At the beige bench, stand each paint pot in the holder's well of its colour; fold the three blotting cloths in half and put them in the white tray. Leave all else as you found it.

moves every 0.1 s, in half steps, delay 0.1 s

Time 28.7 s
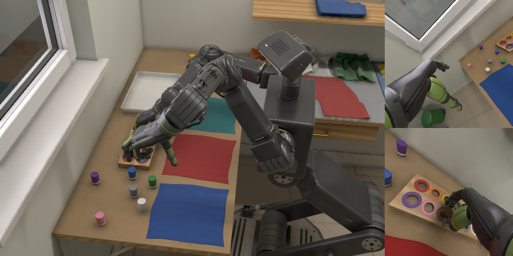C538 R454772585500600500403500523037t515521624i524572625m506572625r490541561l478540556e517717646 L474687460500600501598500478096t515512623i523394624m506394625r490460566l478461560e522658518

Rr500500502l501499503
Rr500500502
Rr500500502l500500501
Rt500495500i499505500m500505500r500500502l500500501
R502492502r500500502
R502482502
R503470504i500501500
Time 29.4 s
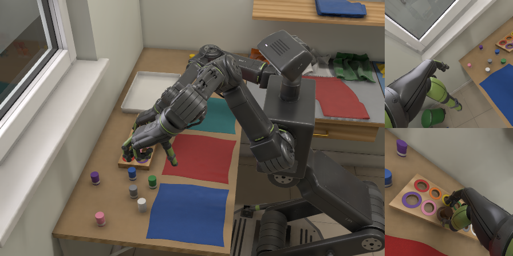C538 R454771585500600500403500523045t515517624i523577626m506577625r490540566l479539560e517716647 L474687460500600501598500478096t515512623i523394624m506394625r490460566l478461560e522658518

R504458507500502500500
R508454519500504500500
R512454536500504500500
R516462560500508500500
R520470578500512500500
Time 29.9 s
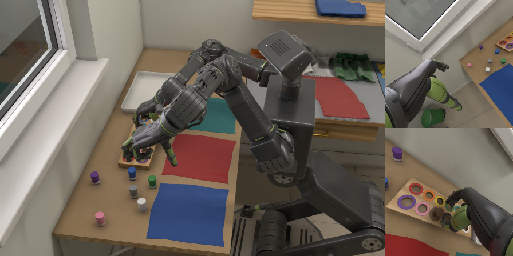C538 R456761591500600500403500525046t515517624i523577626m506577625r490541566l479539560e521711652 L474687460500600501598500478096t515512623i523394624m506394625r490460566l478461560e522658518

R525476589500514500500
R525480593500514500500
R526482595500514500500
R528486594500514500500
R528490594500514500500
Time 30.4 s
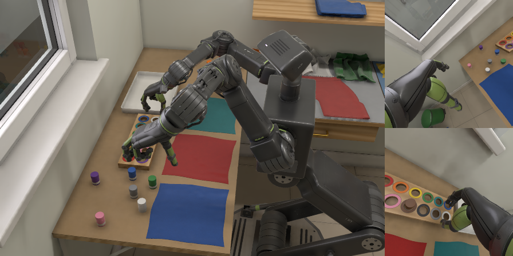C538 R462755615500600500407500538046t515517624i523577626m506577625r490541566l479539560e534710668 L475687460500600501598500478096t515512623i523394624m506394625r490460566l478461560e522658518

R528494596500516500500
R530498594500516500500
R530500594500516498500
R530500594500518498500
R530498594500518500500
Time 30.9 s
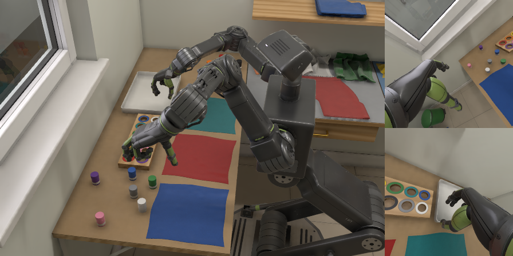C538 R469755638500600500413500549046t515517624i523577626m506577625r490541566l479539560e547712679 L475687460500600501598500478096t515512623i523394624m506394625r490460566l478461560e522658518

R530500594502516500500
R528500594502516500500e557506527
R528500594500518500500e556504523
R530498594500518500500
R530500594502516500500
